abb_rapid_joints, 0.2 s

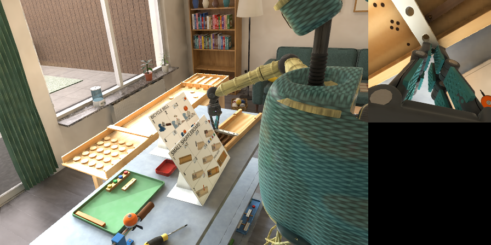R joints 95 67 60 84 95 65 -115, 735 -610 64, 0 -1 -100, 76 65 -1, 8. Torso joints 774. Base. Camera -88 845 928, 53 -72 -44, -82 -56 -8
MoveAbsJ [95.3,66.8,59.9,83.8,94.8,65.4,-115.0], vmax, fine, tool0;
g_MoveTo 7.9;
Set_torso [773.6];
Set_base [0.0,0.0,0.0];

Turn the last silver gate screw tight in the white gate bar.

MoveAbsJ [94.6,67.4,60.7,84.2,94.2,66.2,-90.0], vmax, fine, tool0;
g_MoveTo 0.2;
Set_torso [775.1];
